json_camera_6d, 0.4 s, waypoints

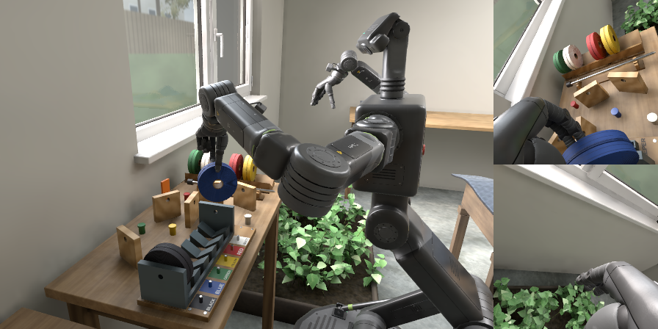R 351 -277 1507, -1 95 33, -62 -26 74, 96, tips 15 -12 123, 21 106 124, 4 106 125, -13 107 122, -28 104 102. L -80 -1 887, -5 93 35, 21 36 -91, 25, tips 14 -26 124, 23 -67 125, 6 -67 125, -10 -43 56, -22 -42 51. Base. Camera 534, 1 -94 -33
{"right": {"position": [0.351, -0.277, 1.507], "rotation": [-0.785, 0.194, -0.588, -0.619, -0.262, 0.740], "gripper": 0.096, "thumb": [0.015, -0.012, 0.123], "index": [0.021, 0.106, 0.124], "middle": [0.004, 0.106, 0.125], "ring": [-0.013, 0.107, 0.122], "little": [-0.028, 0.104, 0.102]}, "left": {"position": [-0.080, -0.001, 0.887], "rotation": [0.975, -0.026, 0.219, 0.214, 0.357, -0.909], "gripper": 0.025, "thumb": [0.014, -0.026, 0.124], "index": [0.023, -0.067, 0.125], "middle": [0.006, -0.067, 0.125], "ring": [-0.010, -0.043, 0.056], "little": [-0.022, -0.042, 0.051]}, "base": [0.000, 0.000, 0.000]}

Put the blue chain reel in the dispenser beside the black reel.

{"right": {"position": [0.351, -0.277, 1.506], "rotation": [-0.785, 0.195, -0.588, -0.619, -0.262, 0.740], "gripper": 0.096, "thumb": [0.015, -0.012, 0.123], "index": [0.021, 0.106, 0.124], "middle": [0.004, 0.106, 0.125], "ring": [-0.013, 0.107, 0.122], "little": [-0.028, 0.104, 0.102]}, "left": {"position": [-0.135, 0.038, 0.750], "rotation": [0.986, 0.095, -0.134, -0.160, 0.352, -0.922], "gripper": 0.011, "thumb": [0.015, -0.039, 0.121], "index": [0.022, -0.060, 0.124], "middle": [0.006, -0.060, 0.123], "ring": [-0.010, -0.043, 0.056], "little": [-0.022, -0.042, 0.051]}, "base": [0.000, 0.000, 0.000]}
